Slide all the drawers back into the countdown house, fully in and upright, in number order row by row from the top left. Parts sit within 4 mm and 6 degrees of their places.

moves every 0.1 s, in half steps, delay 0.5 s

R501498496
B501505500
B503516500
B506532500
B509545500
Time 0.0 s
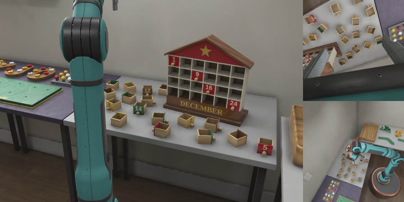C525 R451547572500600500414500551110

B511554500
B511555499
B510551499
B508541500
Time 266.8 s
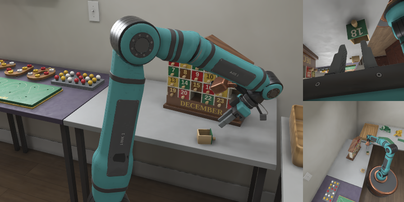C525 R569649511435575509487501401030

R498500499
R494516500500498500500
R487534500
R483550501500498500500
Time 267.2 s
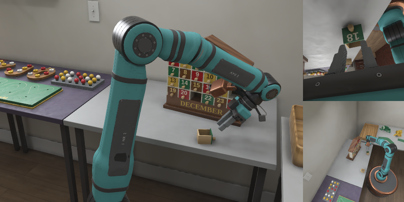C525 R569651510435576503496500400030

R483552501
R483548501
R485538501
R487526500
R494516500
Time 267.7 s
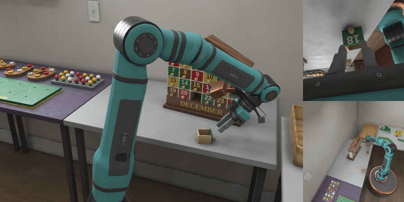C525 R568655510434575502497500400030

R496506499
hold
hold
R498498499500500500480
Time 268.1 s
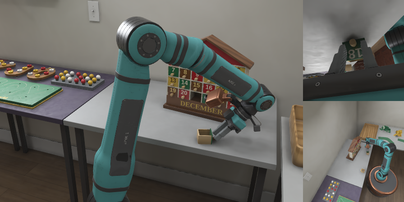C525 R565664510434575502497500400030

hold
hold
hold
hold
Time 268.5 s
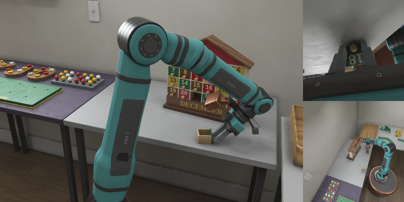C525 R565665510434575502497500400030

R498498499500500500497
R498498499500500500497
R498498499500500500505
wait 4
R502474501501502498500
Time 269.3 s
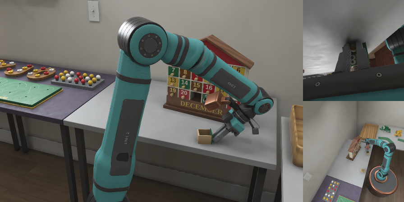C525 R565665510434575502497500400012

R506452502501508498500
R511436506501526498500
R515440511500546500500
R516450516500562500500
R517460520502572501500
R516464522502576501500
R516466522502580501500
R516466522501580498500
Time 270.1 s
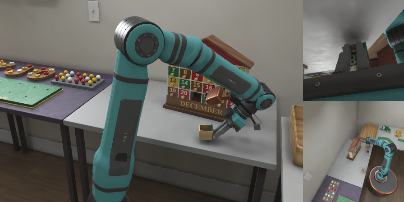C525 R566659511435576506491500400012

R517466520501580498500
R516466522503578499500
R518468523503578499500
R517470520503580499500
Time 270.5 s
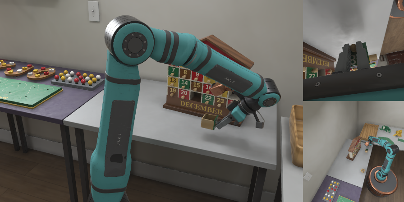C525 R570650514445575536445499416012

R517470520503580499500
R517470520503580499500
R517470520503578497500
R517472520505576497500
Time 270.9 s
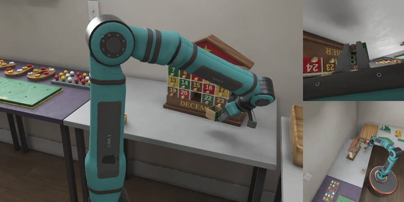C525 R573645518465575556415499447012

R513474517506572496500
R510478514506558496500
R507482511503542497500
R504490506501522498500
